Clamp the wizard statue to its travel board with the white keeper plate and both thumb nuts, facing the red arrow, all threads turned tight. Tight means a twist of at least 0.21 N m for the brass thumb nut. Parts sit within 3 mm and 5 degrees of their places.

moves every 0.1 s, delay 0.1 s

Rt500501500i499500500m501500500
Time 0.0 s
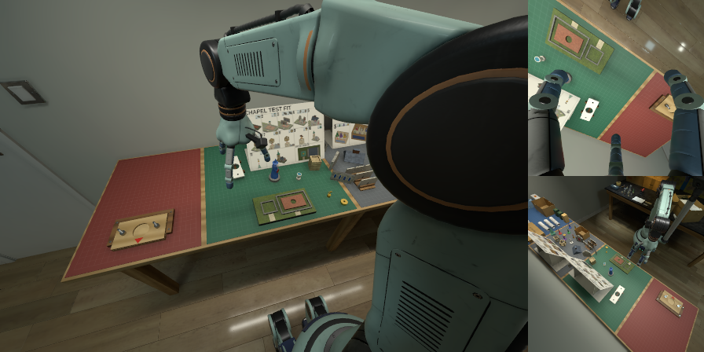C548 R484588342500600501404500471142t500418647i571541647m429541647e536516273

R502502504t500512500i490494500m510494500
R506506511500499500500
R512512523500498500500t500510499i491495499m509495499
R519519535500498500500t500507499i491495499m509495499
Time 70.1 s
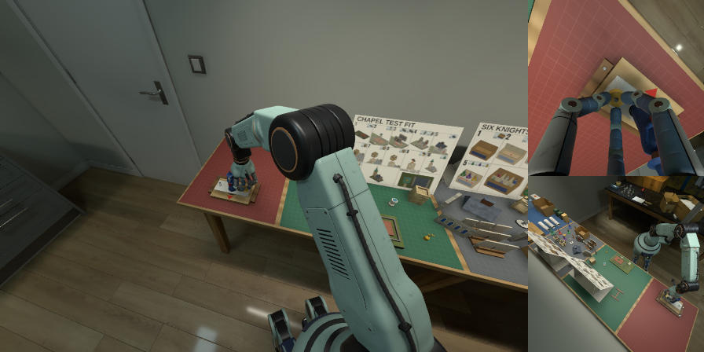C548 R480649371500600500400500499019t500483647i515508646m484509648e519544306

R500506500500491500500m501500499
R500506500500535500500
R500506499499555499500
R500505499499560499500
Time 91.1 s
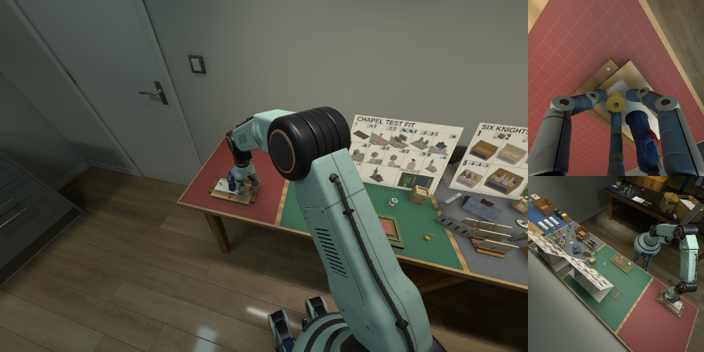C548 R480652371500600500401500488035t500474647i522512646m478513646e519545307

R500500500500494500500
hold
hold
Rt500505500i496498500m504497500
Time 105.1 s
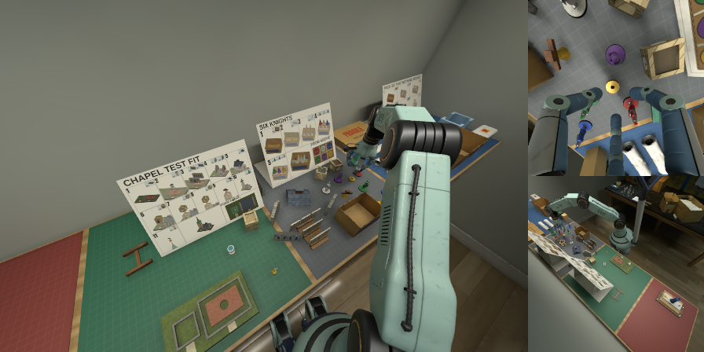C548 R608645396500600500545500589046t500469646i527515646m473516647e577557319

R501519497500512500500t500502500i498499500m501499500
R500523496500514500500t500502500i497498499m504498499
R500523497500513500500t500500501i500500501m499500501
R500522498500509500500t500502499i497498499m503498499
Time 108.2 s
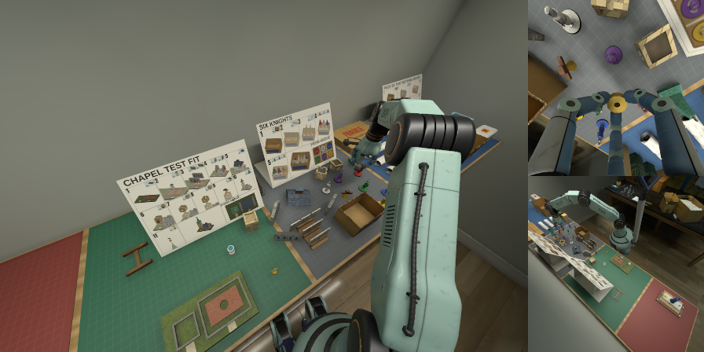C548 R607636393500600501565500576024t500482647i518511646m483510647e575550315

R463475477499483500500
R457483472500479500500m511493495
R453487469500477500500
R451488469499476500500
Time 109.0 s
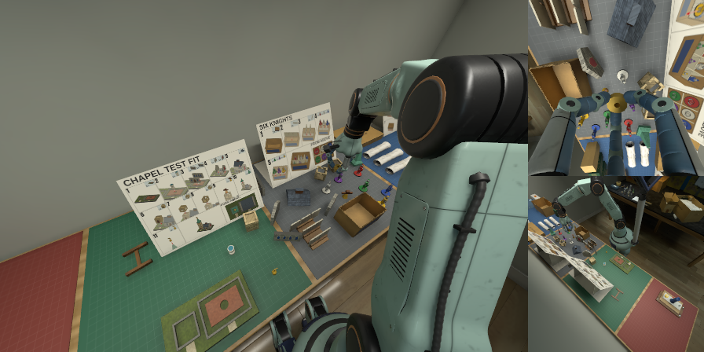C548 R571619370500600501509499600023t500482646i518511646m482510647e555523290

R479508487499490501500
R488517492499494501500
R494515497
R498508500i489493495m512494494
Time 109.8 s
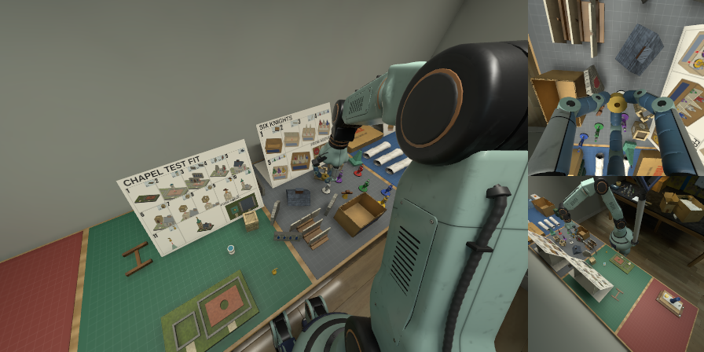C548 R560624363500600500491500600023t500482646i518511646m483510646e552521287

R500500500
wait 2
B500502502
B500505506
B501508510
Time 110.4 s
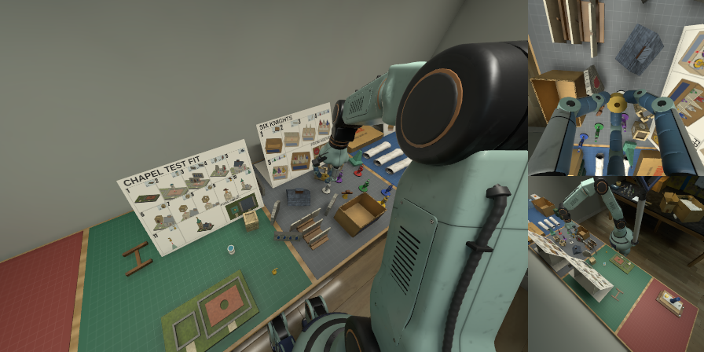C548 R560624363500600500491500600023t500482646i518511646m483510646e551521287

B501512514
B501515519
B501519523
B501522526
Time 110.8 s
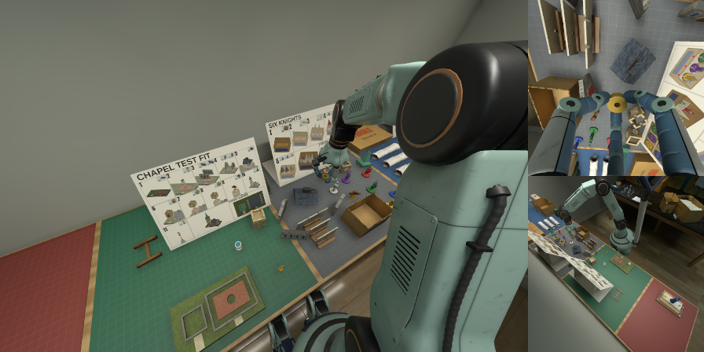C548 R560624363500600500491500600023t500482646i518511646m483510646e552521287

B501524529
B501526533
B501530536
B501532538
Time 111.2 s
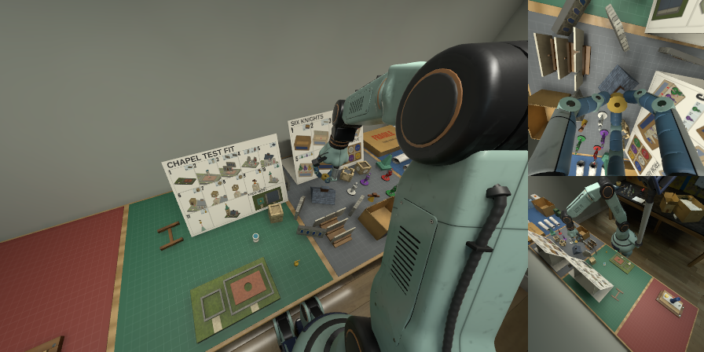C548 R560624363500600500491500600023t500482646i518511646m483510646e551521287

B501533540
B501535543
B501536544
B502538546
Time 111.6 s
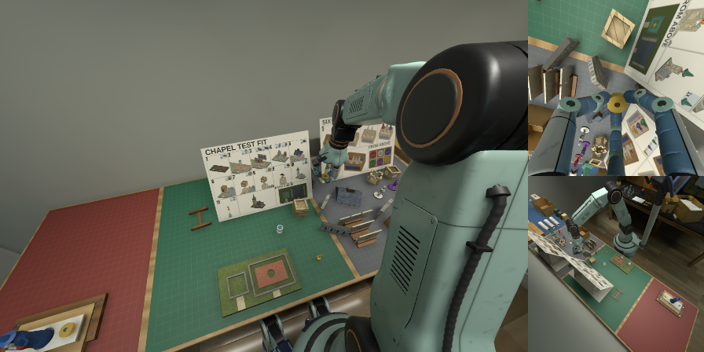C548 R560624363500600500491500600023t500482646i518511646m483510646e552521287

B502538547
B501539548
B501538546
B501538546
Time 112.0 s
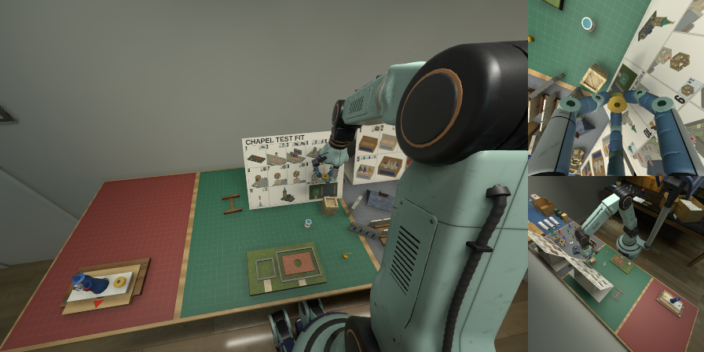C548 R560624363500600500491500600023t500482646i518511646m483510646e552521287

B501537545
B501536544
B501536544
B501534542
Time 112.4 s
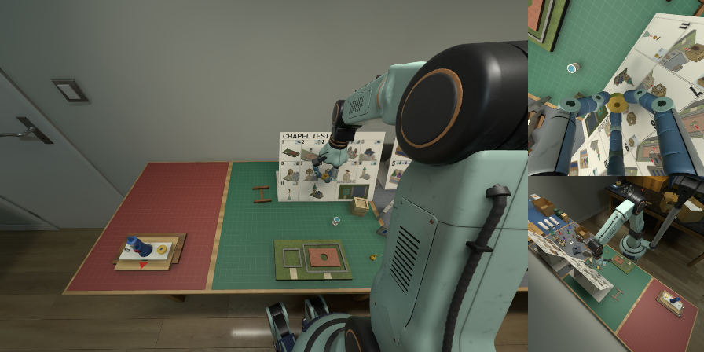C548 R560624363500600500491500600023t500482646i518511646m483510646e552521287

Rm511494495 B501532539
B502530536
B502528534
B501525530
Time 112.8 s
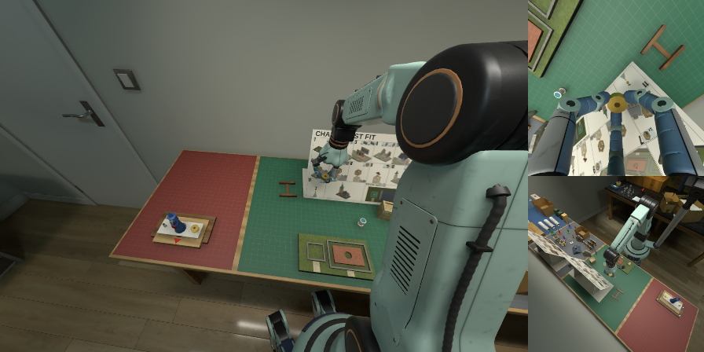C548 R560624363500600500491500600023t500482646i518511646m483510646e551521287

B501522526
B501519523
B501516520
B501512516
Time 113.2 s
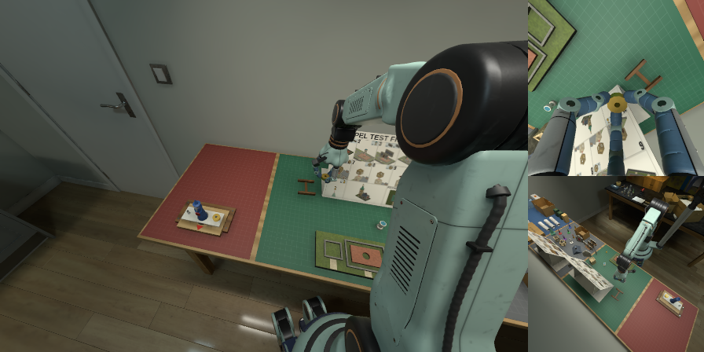C548 R560624363500600500491500600023t500482646i518511646m483510646e552521287

B500509511
B500506507
hold
hold
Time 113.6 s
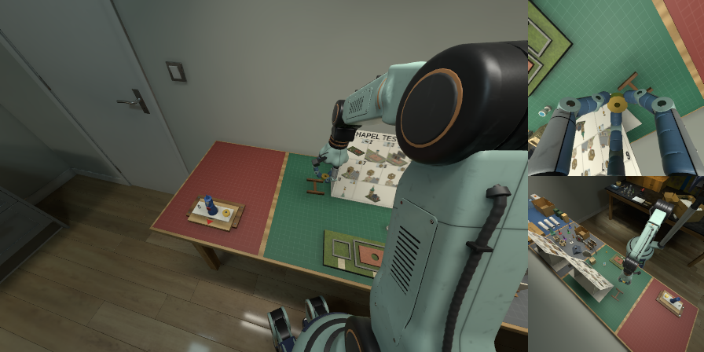C548 R560624363500600500491500600023t500482646i518511646m483510646e552521287

hold
hold
hold
hold
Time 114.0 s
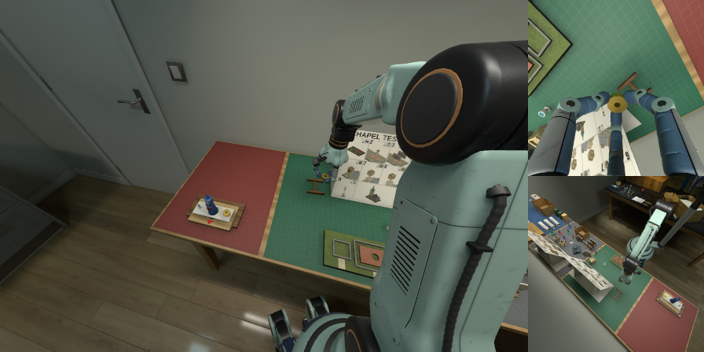C548 R560624363500600500491500600023t500482646i518511646m483510646e552521287

hold
R492500499500499500500
R482499498500498500500
R467498496500496500500
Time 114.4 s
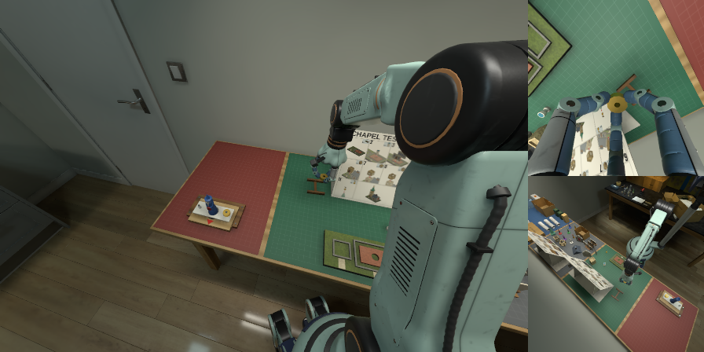C548 R558624363500600500490500600023t500482646i518511646m483510646e551521287

R453498495500494500500i487494494
R444499494500494500500
R441499493500493500500
R439498493500493501500
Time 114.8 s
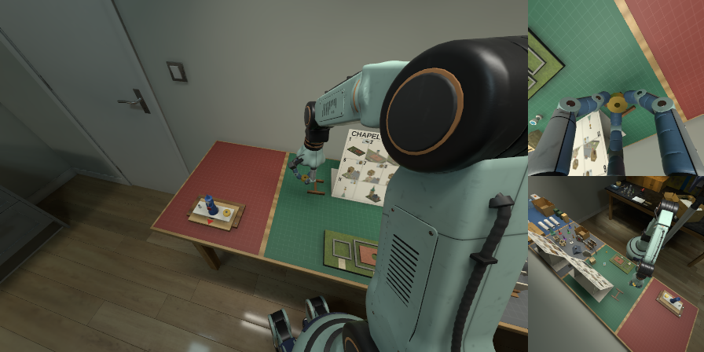C548 R537624361501600500482500598023t500482646i518511646m483510646e546520285

R439497493500493501500
R441498493500493501500
R440498493499493501500
R439498493499493501500
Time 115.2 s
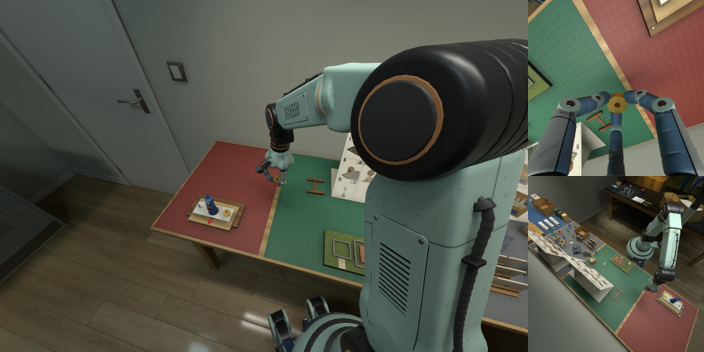C548 R510623357501600500472500596023t500482646i518511646m483510647e539521284

R440499494500493501500
R439499494500492501500
R440498493500493501500
R440498493500493501500
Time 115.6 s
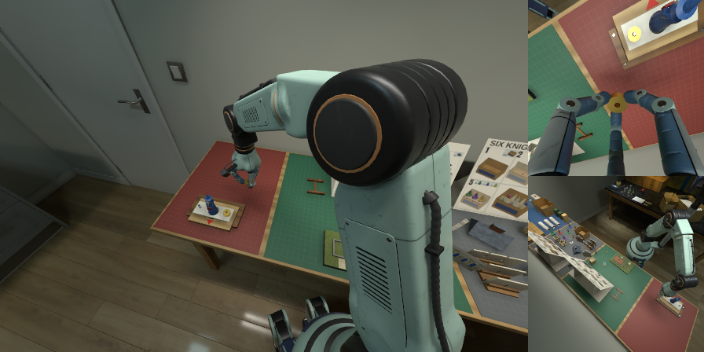C548 R484622354501600500461500592023t500482646i518511646m483510647e529525287

R441499494500493501500
R440499494500493501500
R440498493500493501500
R445499494500493501500
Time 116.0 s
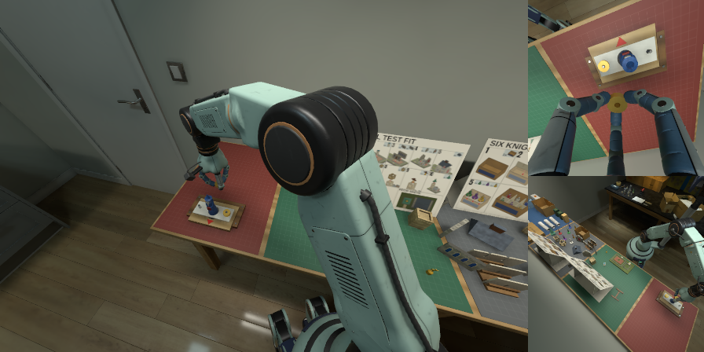C548 R457621351501600500452500588023t500482646i518511646m483510647e516532291

R454501495500494501500
R463507496500496501500
R473515497500497500500
R485524498
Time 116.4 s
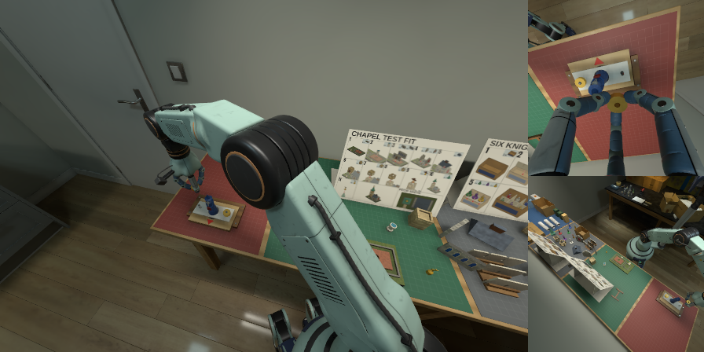C548 R438623348501600500445501584023t500482646i518511646m483510647e504542293

R494529499
R499529500
R501530500
R501529500
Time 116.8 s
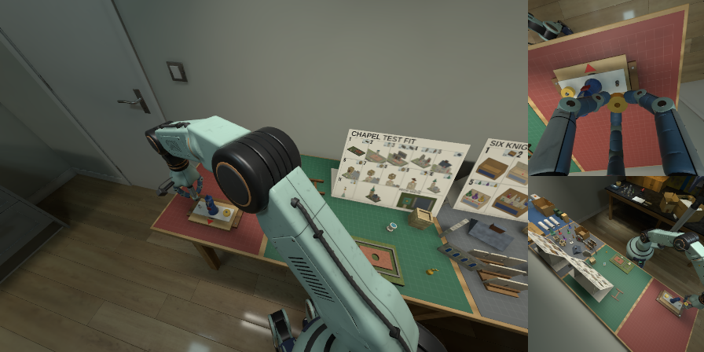C548 R435636348501600500444501583023t500482646i518511646m483510647e499548295

R500527500
R500517500t501508497i488492494m510495496
R500509500
hold
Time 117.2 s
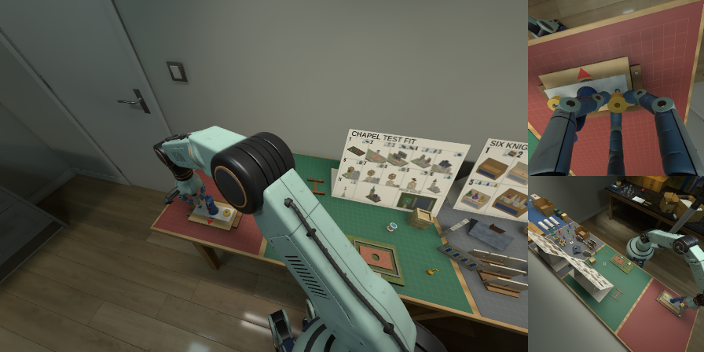C548 R435646348501600500444501583023t500482646i518511646m483510647e498551297

R500501500
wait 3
R500501500
R501504500
R501507500
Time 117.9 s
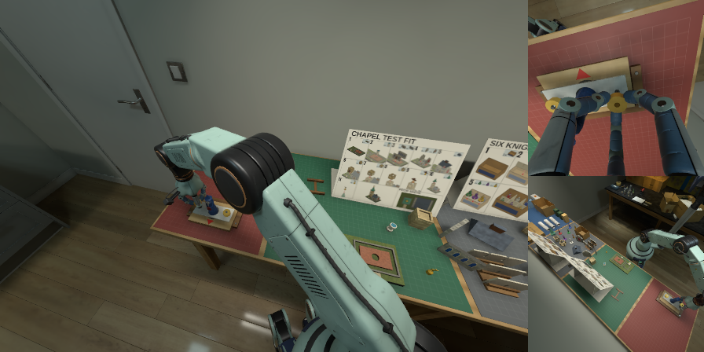C548 R435646348500600500444500583023t500482647i518511646m483510647e497552297

R500507500
hold
R500501500
hold
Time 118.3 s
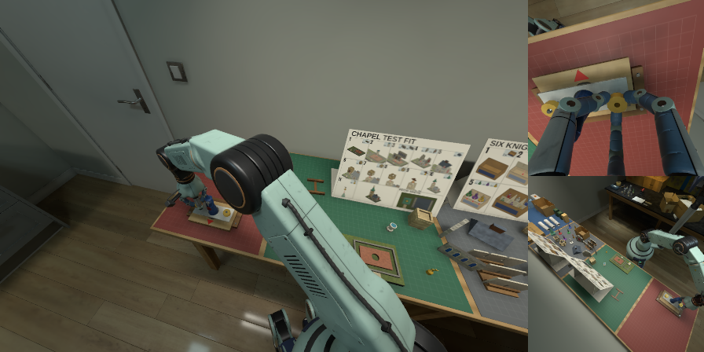C548 R435649348501600500444501583023t500482647i518511646m483511647e497553297

hold
R500504500
R500508500500501500500
R500507500500503500500
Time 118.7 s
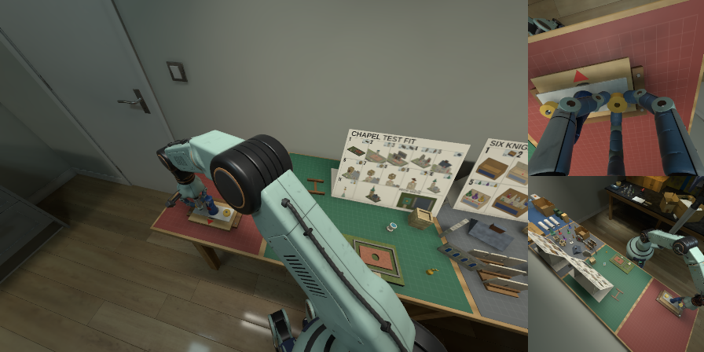C548 R435650348500600500444500583023t500482647i518511646m483511647e497553298

R500504500500507500500
R500502500500515500500t501508496i487494494m510494495
R500501499500523500500
R500501499500528500500
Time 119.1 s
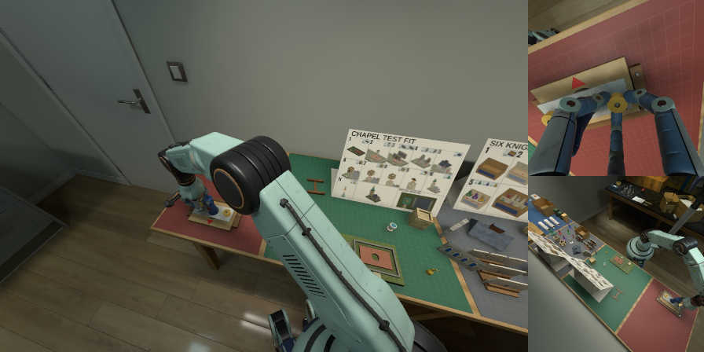C548 R435652348500600500459500591023t500482646i518510646m483511647e496554298

R500501499500530500500
R500501499500530500500
R500501499500527500500
R500501500500520500500
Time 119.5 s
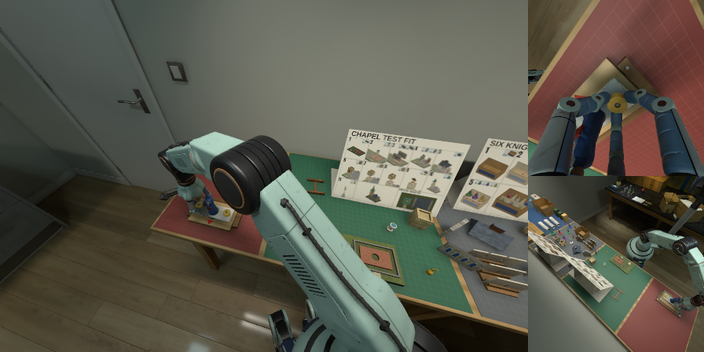C548 R435652348500600500503500600023t500482646i518511646m483511647e497554298

R500501500500513500500
R500501500500506500500
hold
hold
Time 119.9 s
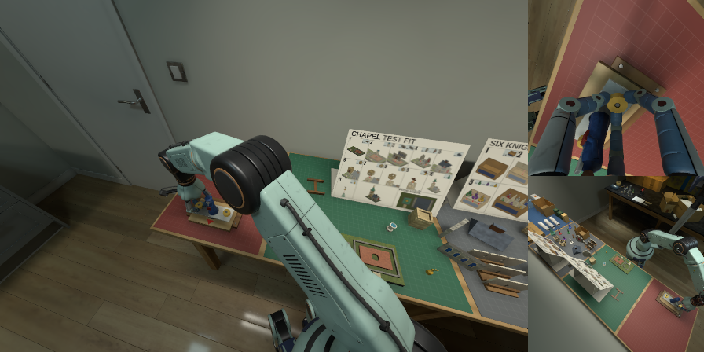C548 R435652348500600500520500598023t500482646i518511646m483511647e497554298

Rt500504498i493497497m505497498
Rt500501500i499500500m501500500
Rt500498500i502501500m498501500
Rt500496500i503502500m496502500
Rt500496500i503502500
hold
Rt500497500i501500500
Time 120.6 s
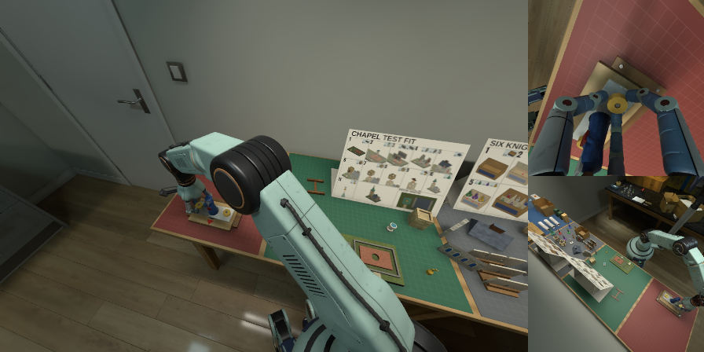C548 R435652348500600500519501598032t500477646i522513647m479513647e497554298

Rm499500500
R500499500500498500500t500498500
R500497500500494500500
R500494500500489500500
R499492501500484500500
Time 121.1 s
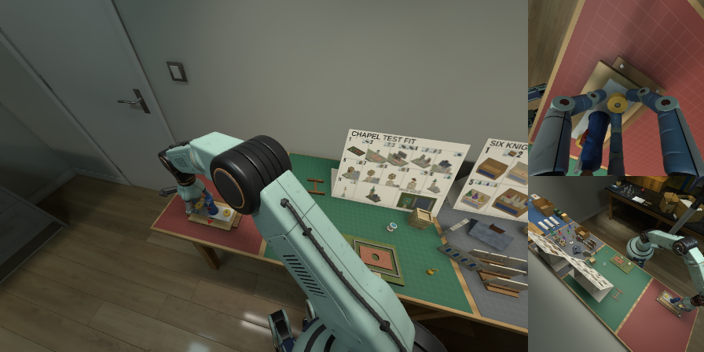C548 R435652348500600500515500599035t500475646i522513647m478513647e497554298

R499491501500480500500
R499491501500478500500
R499493500500476500500
R500497500500474500500
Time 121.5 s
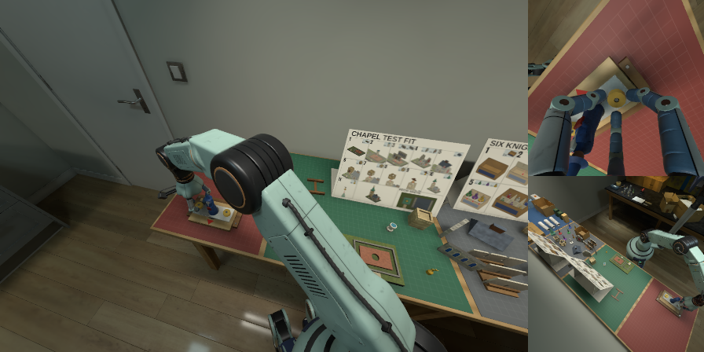C548 R435648348500600500487500599035t500475646i522513647m478513647e497553297

R500499500500476500500
R500500500500483500500
R500500500500491500500
hold
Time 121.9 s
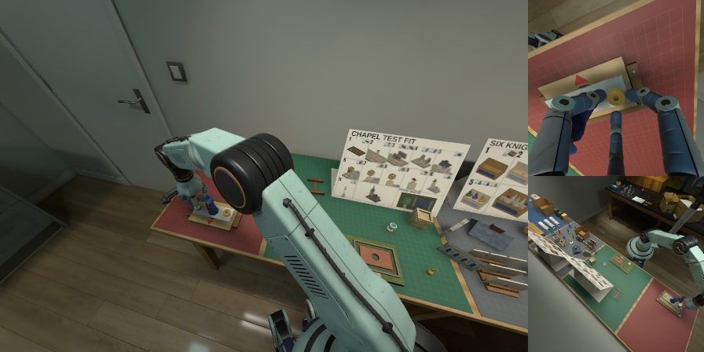C548 R435647348500600500455500589035t500475646i522513647m478513647e497552297

R500500500500499500500
hold
hold
Rt500505500i496498500m504497500
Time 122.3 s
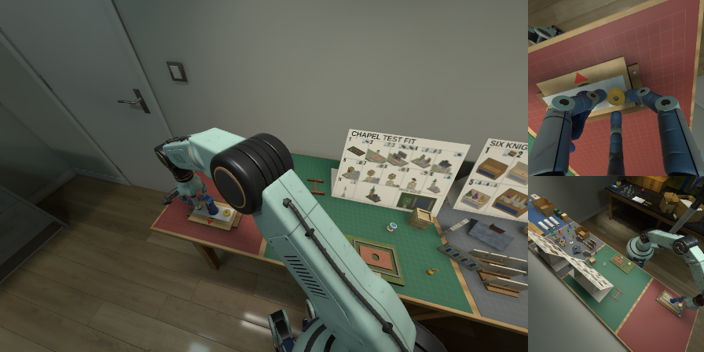C548 R435647348500600500452500587035t500475646i522513647m478513647e497552297

hold
Rt500505500i496498500m505497500
Rt500505500i496497500m505497500
Ri496497500
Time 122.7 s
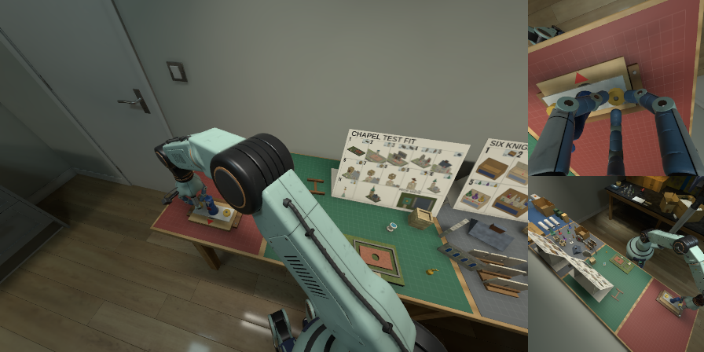C548 R435647348500600500452500588025t500480646i519511647m483510647e497552297

Rt500503499i495497498m505497498
Rt500501500i498499500m501500500
hold
R500502500500487500500
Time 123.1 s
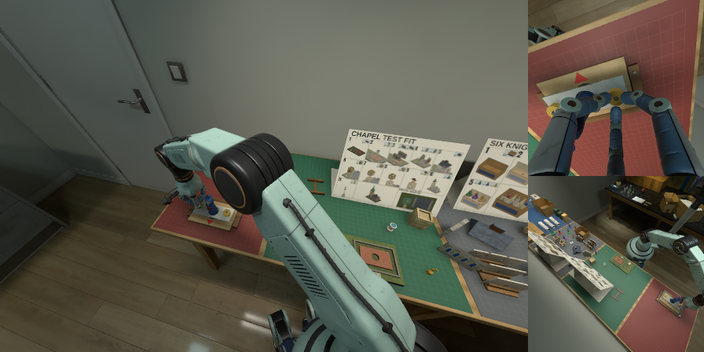C548 R435647348500600500452500588016t500484646i515508646m486508646e497552297

R500505500500463500500m499500500
R500507500500473500500
R500507500500516500500
R500507499500548500500
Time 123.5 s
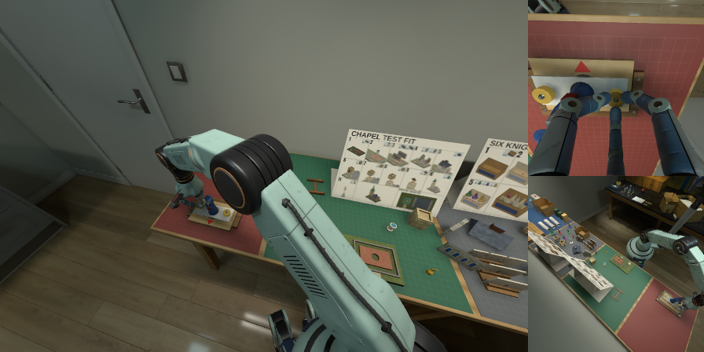C548 R435648348500600500430500571017t500484646i515508647m486508646e497553297

R500507499499558499500
R500505499499560499500m498500502
R500503499500560500500m497500503
R500501498500534500500t500499500
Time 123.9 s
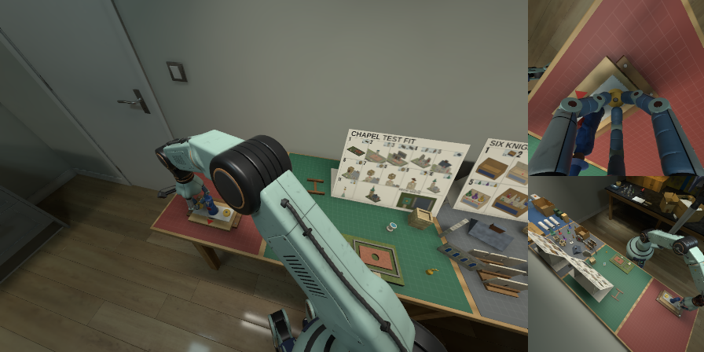C548 R435649349500600500508500600017t500484646i515508647m487509645e497553298

R500498499499487500500m496499503
R499498500499454501500
R500499500500443501500m496499501
R500500500500441500500t500501500m500500499
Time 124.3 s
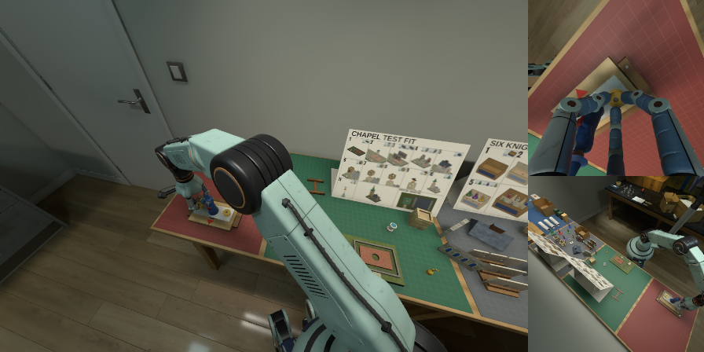C548 R435648348500600500480500598019t500483646i515508647m484508648e497553297

R500502500499441500500m501500499
R500505500499467500500m502500499
R500506500500516500500
R500506499500548500500m501501500
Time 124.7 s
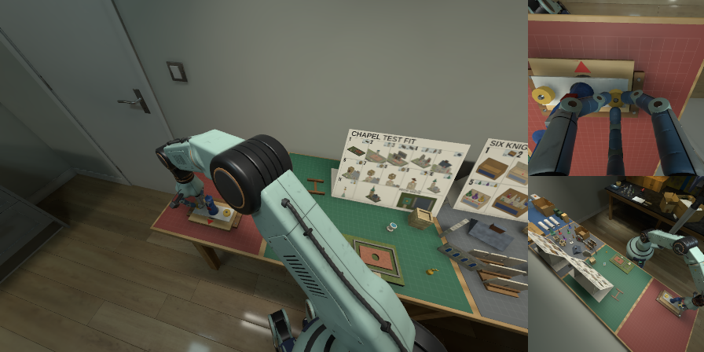C548 R435649348500600500430500571018t500484646i515508647m485508647e497553297

R500506499500558499500
R500505499500559499500i499502500
R500503499500561499500t500499500
R500500499500534500500m501499500
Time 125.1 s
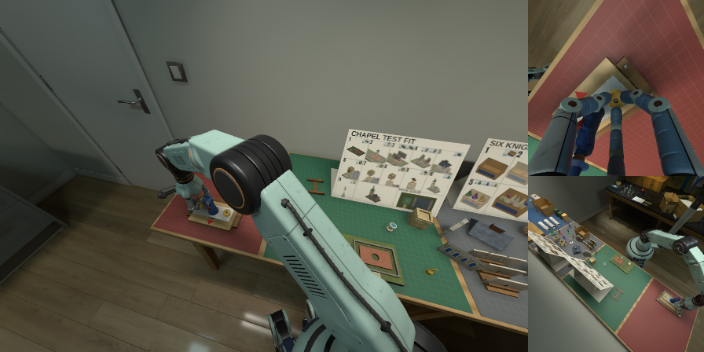C548 R435649348500600500508500600018t500484646i516507646m485510647e497553297

R500498500500486500500i498503500
R500497500499454500500i499501500
R500497500499442500500m500499500
R500500500500441501500i500499500
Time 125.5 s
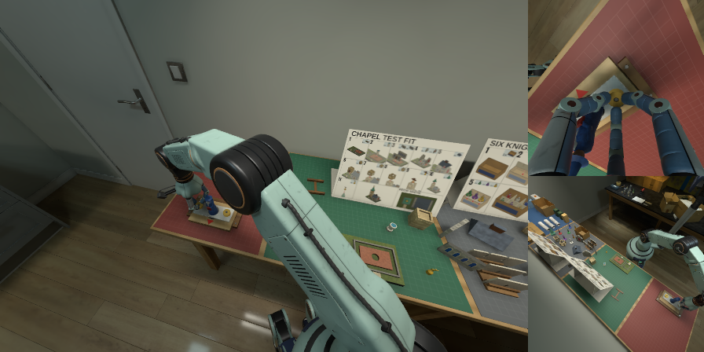C548 R435648348500600500481500598018t500483646i514510646m486509647e497553297

R500503500500441501500
R500505500
R500506500500515499500
R500507500500548499500m500502501
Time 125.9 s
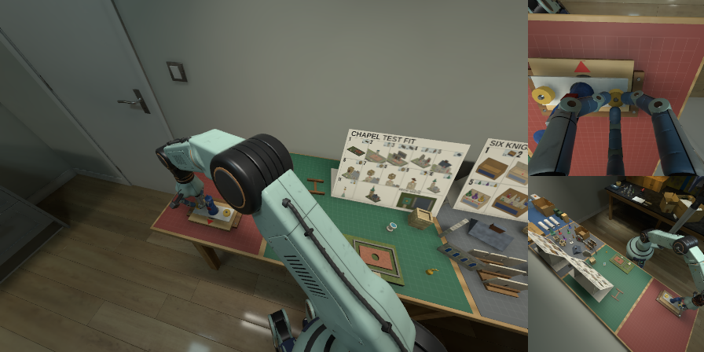C548 R435649348500600500430499571017t500483646i514509646m486507646e497553297

R500507499499559500500
R500505498499560500500m497501502
R500503498500559499500t500501500m496501503
R499501499500533500500m495500503
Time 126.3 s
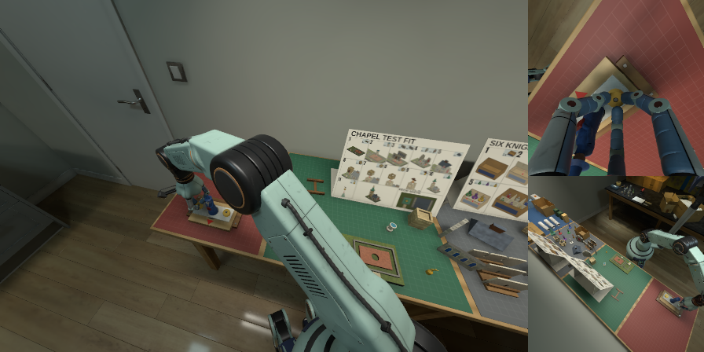C548 R435649348500600500508500600016t500483646i514509646m489509645e497553297

R500498499499487500500m494499503
R501498499499454500500
R500498500499442501500m496499501
R500500500499441501500m501500499
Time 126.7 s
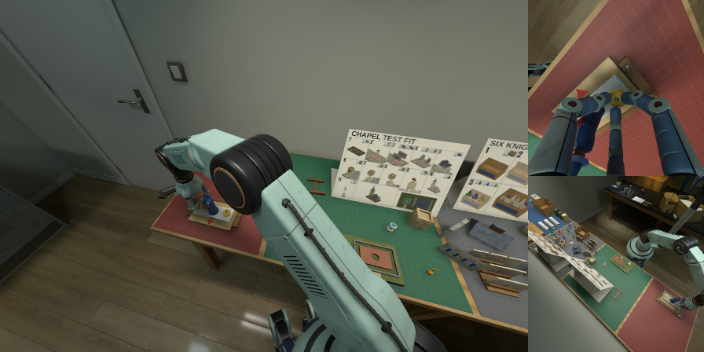C548 R435648348500600500481500598018t500484646i514509646m484509648e497553297

R500503500500442500500
R500505500500468500500m502500499
R499506500500515500500
R500506500500548500500
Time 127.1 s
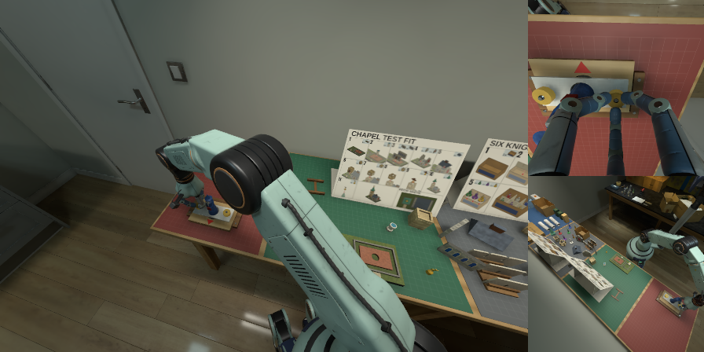C548 R435649348500600500430500572017t500484646i514508646m485508647e497553297

R500506500500557499500i500501501m501500500
R500505500500561499500t500499500
R500503499500561499500i500502501
R500500499500533500500
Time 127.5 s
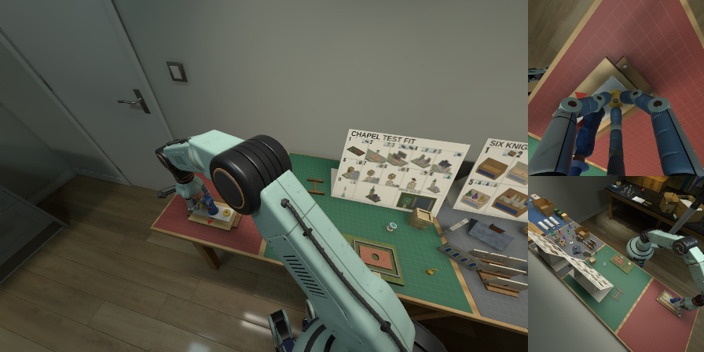C548 R435649349500600500508500600017t500483646i515506646m485509646e497553298

R500498499499486500500i499503501
R501497500499453500500m501498500
R500497500500443501500
R500500500500442501500i500499500m500499500
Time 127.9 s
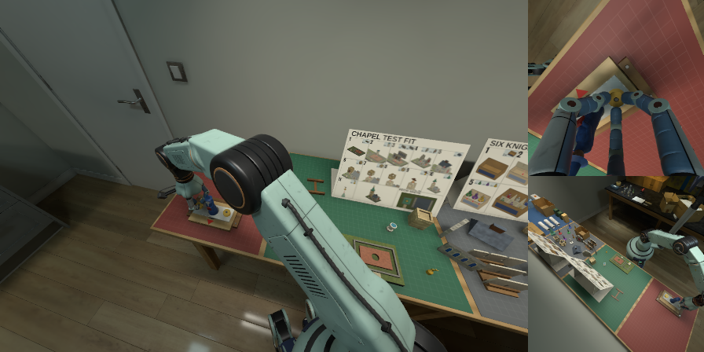C548 R435648348500600500480500598018t500483646i514509647m486508647e497553297

R500503500500442500500
R500505500500469500500
R500506500500515500500m500501500
R500507500500548499500m500503501
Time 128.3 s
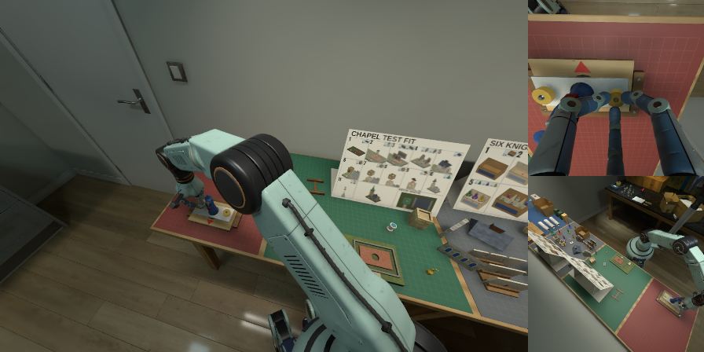C548 R435649348499600500431499572017t500483646i515508647m486507646e497553297

R500507499499557499500
R500506499499559500500i499502500m498502502
R500504500500560500500
R500501500500534499500m497501502
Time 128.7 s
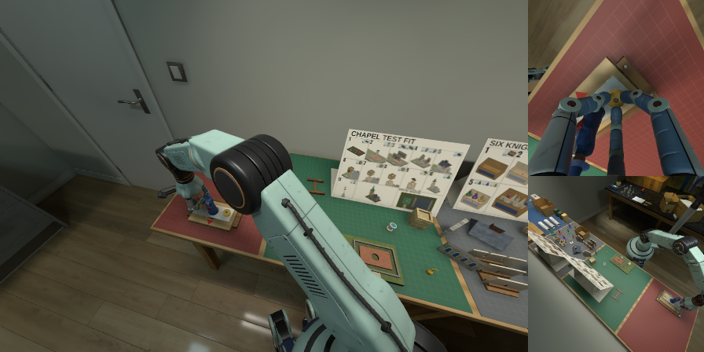C548 R435649348500600500507500600017t500483646i515507647m487508645e497553297

R500498499499487500500i499502500m496501503
R500497499499453500500
R500498500500444500500i501500500
R500501500500441501500i501499500m500499499
